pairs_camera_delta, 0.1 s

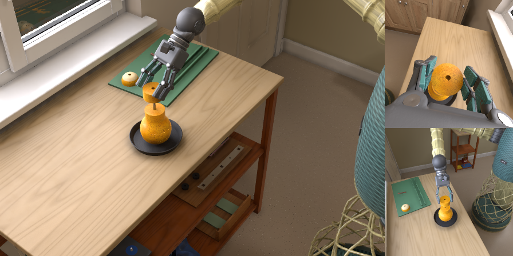R -123 -119 1582, -51 85 9, -70 -48 53, 63. Camera 1195, 0 -74 -67

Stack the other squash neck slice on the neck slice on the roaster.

position x=+1 y=+3 z=+2 grip=-6
